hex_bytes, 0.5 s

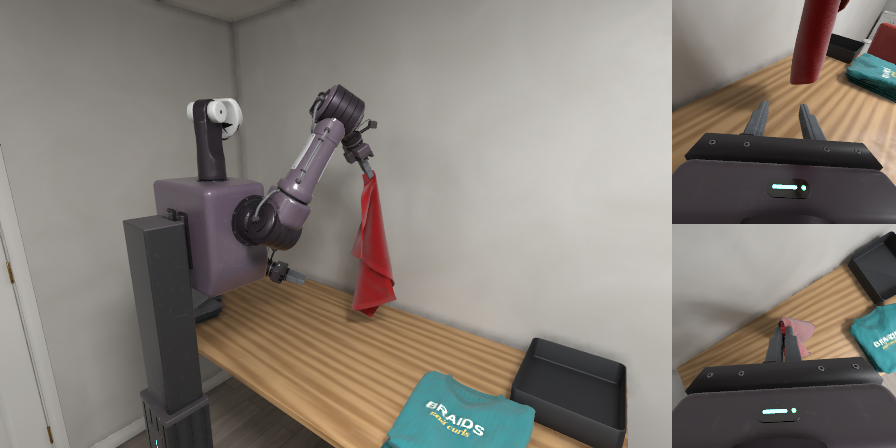R 114 123 1213, 44 83 35, 44 14 -89, 3. L -141 558 1318, 94 34 -2, -2 0 -100, 44. Base. Camera 779, 0 24 97, 100 0 0

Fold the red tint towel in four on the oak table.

7F57B27E76B1797A8CFEB8008008008008008009A3800800800
